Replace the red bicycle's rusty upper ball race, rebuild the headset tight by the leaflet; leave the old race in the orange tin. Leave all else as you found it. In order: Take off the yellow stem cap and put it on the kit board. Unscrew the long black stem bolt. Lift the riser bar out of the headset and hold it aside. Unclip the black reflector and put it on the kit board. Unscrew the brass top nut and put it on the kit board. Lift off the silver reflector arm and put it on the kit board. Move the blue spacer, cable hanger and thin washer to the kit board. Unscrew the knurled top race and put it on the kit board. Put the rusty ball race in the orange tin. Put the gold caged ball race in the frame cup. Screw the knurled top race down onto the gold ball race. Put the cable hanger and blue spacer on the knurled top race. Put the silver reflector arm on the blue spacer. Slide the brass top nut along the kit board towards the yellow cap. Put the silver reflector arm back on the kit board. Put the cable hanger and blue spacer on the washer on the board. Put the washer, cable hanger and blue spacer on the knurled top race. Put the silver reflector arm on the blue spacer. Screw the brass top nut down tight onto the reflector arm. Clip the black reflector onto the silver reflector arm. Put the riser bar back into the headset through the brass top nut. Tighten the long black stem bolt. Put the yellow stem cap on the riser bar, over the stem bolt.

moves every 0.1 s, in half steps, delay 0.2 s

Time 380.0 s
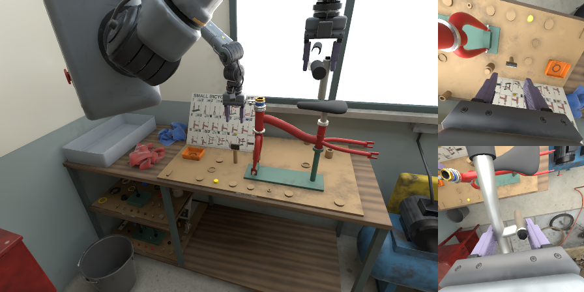C530 R568540424500600500594500467061e534458358 L512618500500600500405500532056e464497527

L500588502
L500566502e506562498
L500540502500500500503e500546502
L500516502e498520502
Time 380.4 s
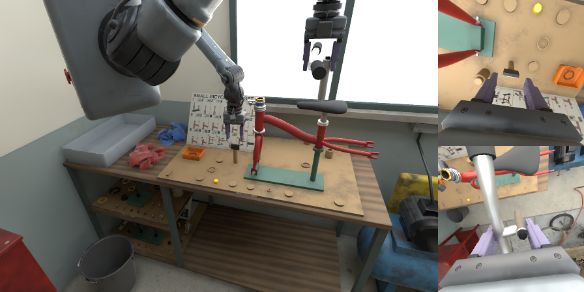C530 R568540424500600500594499467061e534458358 L512637501500600500405500533056e467512525

L502502500
hold
L500500500500500500503
hold
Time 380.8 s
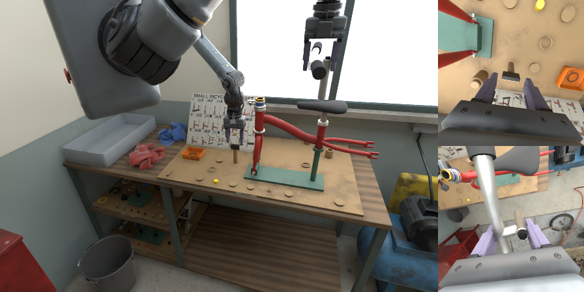C530 R568540424500600500594499467061e534458358 L512639501500600500405500532059e467515525

hold
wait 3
L502514500500502500500
L502528500
L502528500500504500500
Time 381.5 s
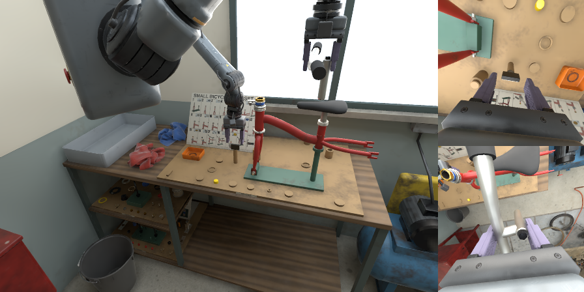C530 R568540424500600500594500467061e534458358 L512640501500600500406500533059e467516525

L502522500
L502518502
L500516500
L500508500
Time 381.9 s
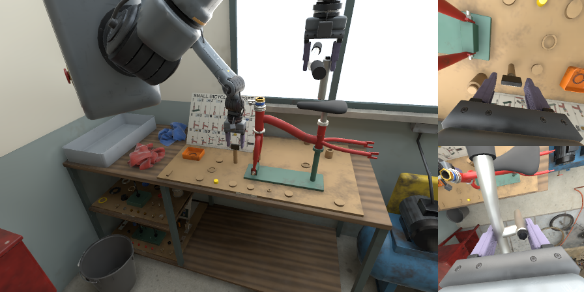C530 R568540424500600500594499467061e534458358 L512646501500600500406500535059e468520523

hold
L500500500500500498460
L500500500500500500460
L502500502500500500460
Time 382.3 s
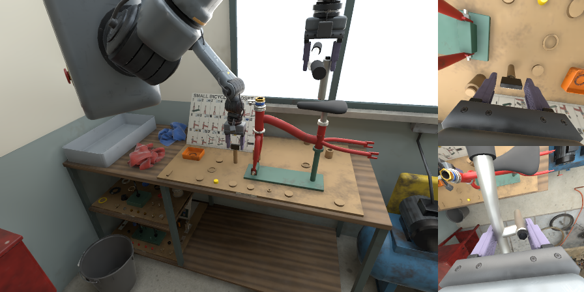C530 R568540424500600500594500467061e534458358 L512647501500600500406500535059e468520523

hold
L500500500
L500500500500500500460
L500500500500500500490
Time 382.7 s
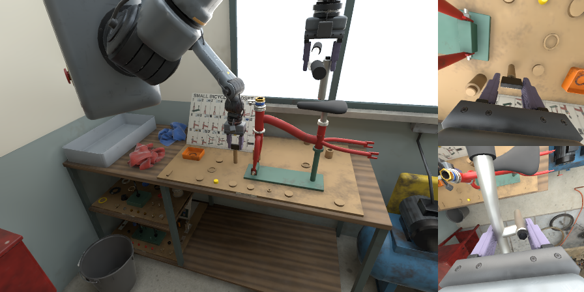C530 R568540424500600500594500467061e534458358 L512647501500600500406500535041e468520523

L500500500500500500490
L500500500500500500490
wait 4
L502486500500498500500
L502472500500496500500
L502456500500492500500
L500442498500490500500
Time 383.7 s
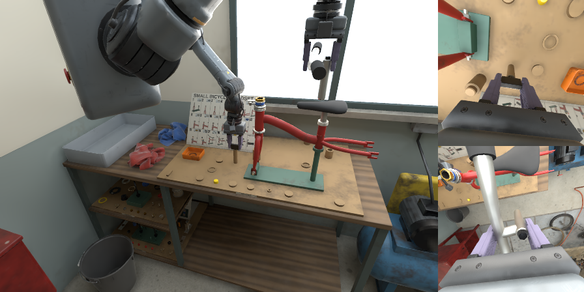C530 R568540424500600500594500467061e534458358 L512645501500600500406500534041e467518524

L502422500500488500500
L502406500500486502500
L500398500500484502500
L500398500500484500500
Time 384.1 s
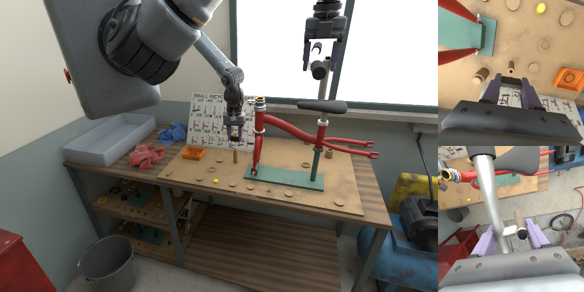C530 R568540424500600500594500467061e534458358 L512630501501600500403501526041e464507528

L500398500500484500500
L502398500500482502500
L502398500500482502500
L502398496500478500500
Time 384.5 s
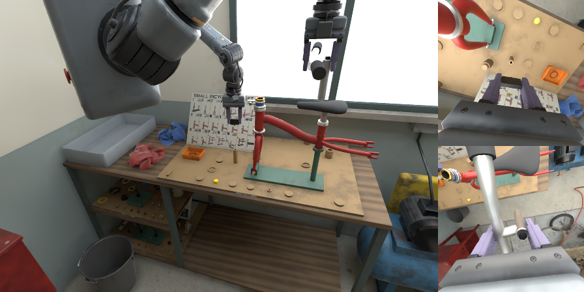C530 R568540424500600500594500467061e534458358 L512608501501600500401501513041e458493531

L509402486500460500500
L517406475500440502500
L524422463500424502500e509468478
L528438457500412500500
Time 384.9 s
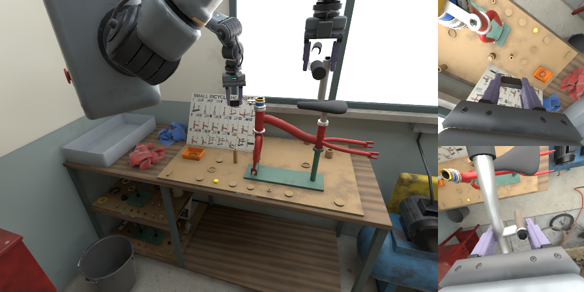C530 R568540424500600500594500467061e534458358 L513585499501600500401501488041e454483531

L528452453500406500500e525488471
L530462451500408500500e528478461
L534470445500414500500e534482457
L538478446500424500500e534480451
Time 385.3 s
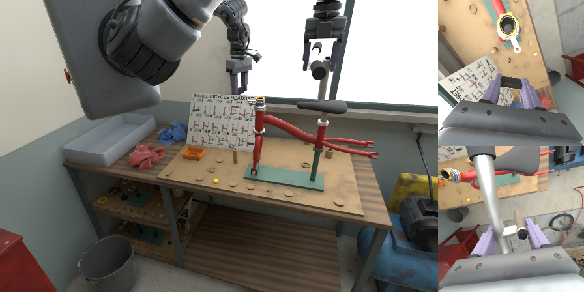C530 R568540424500600500594500467061e534458358 L518572489500600500429500429041e459478524

L530500459500454500500e530492461
L517518477e519506481
L506516490500498498500
L502506498
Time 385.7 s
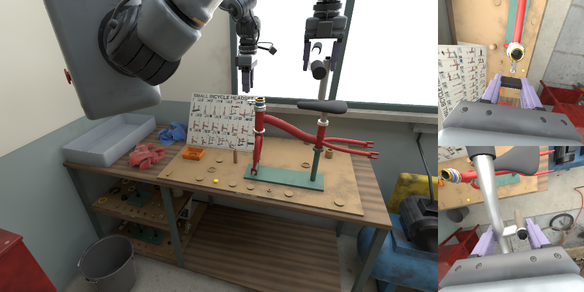C530 R568540424500600500594499467061e534458358 L525570479500600500467500406041e465477516

hold
hold
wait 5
L500504502
L500510502
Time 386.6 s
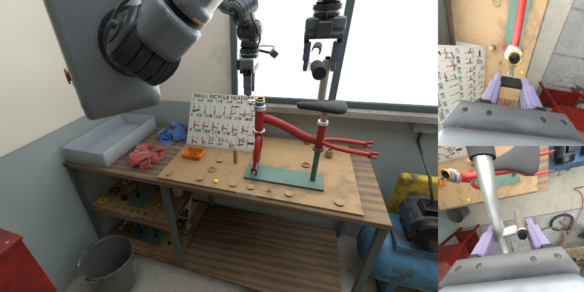C530 R568540424500600500594500467061e534458358 L525572479500600500467500406041e465478516

L500512502
L502510502
L502510500
L500512500
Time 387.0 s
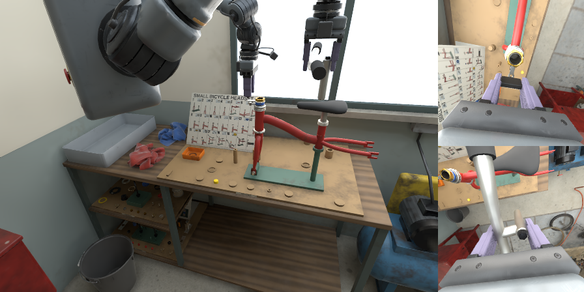C530 R568540424500600500594500467061e534458358 L525574479500600500467500406041e466479516

L500512500
L500512500
L500510500
L500510500
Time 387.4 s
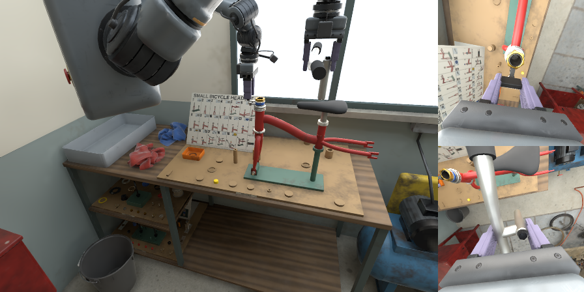C530 R568540424500600500594500467061e534458358 L525576479501600500467500406041e466480516

L502512500
L502516500
L500518500500498500500
hold
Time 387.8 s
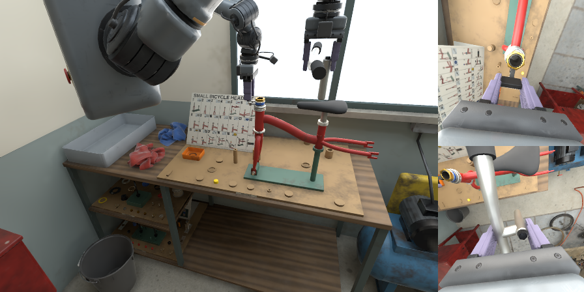C530 R568540424500600500594500467061e534458358 L525577479500600500467500406041e467481516

hold
L502512502
L502506502
L502502502
L502498502
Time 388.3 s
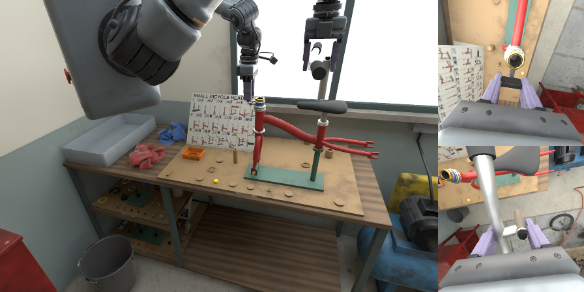C530 R568541424500600500594500467061e534458358 L525577479500600500467500406041e467481516

hold
hold
L502498500500500500500
hold
hold
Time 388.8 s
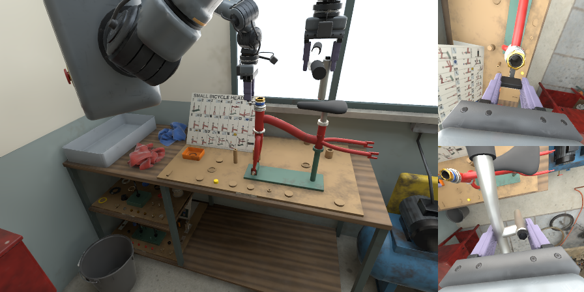C530 R568540424500600500594500467061e534458358 L525577479500600500468500405041e467481516

hold
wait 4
L502488502
L502482502
hold
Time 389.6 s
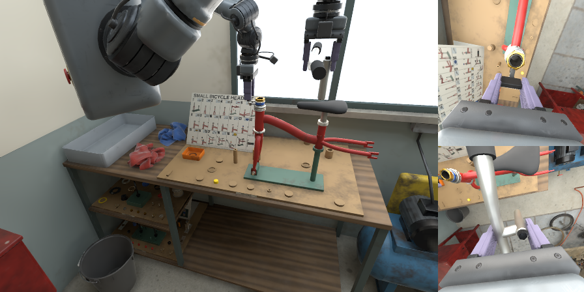C530 R568540424500600500594500467061e534458358 L525577479500600500468500405041e466480516

L500504498
L500512498
L500514500
L502512500
